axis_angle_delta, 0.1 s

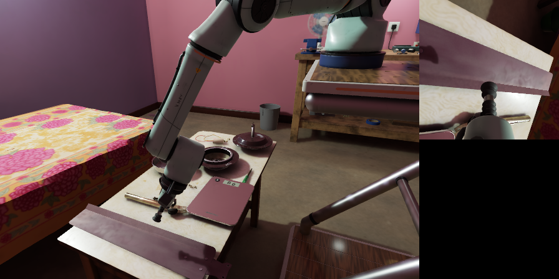R 674 432 70, 32 38 -87, 74 47 48, 0. Camera 320 824 525, 40 -82 -40, -91 -42 -3

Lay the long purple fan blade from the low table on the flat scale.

position: -0.2 0.0 -0.8; rotation: -0.75 0.65 0.13 3.9
